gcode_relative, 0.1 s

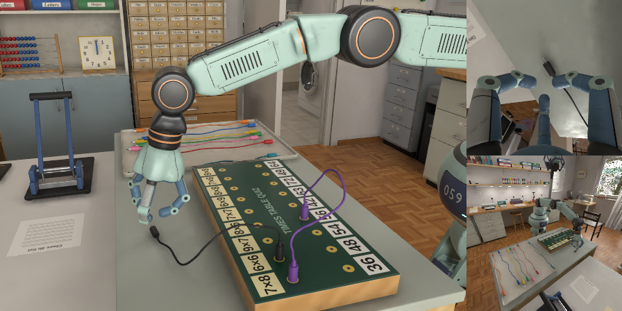R 747 -73 48, 22 -2 -98, -60 79 -15, 27, tips 0 -21 133, 19 11 133, -19 11 133. Base. Camera 765 611 436, -24 -90 -37, -97 26 0

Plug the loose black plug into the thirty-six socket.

G91 G1 X-0.6 Y-0.4 Z-0.3 A1.1 B0.1 C-4.9 S27.1
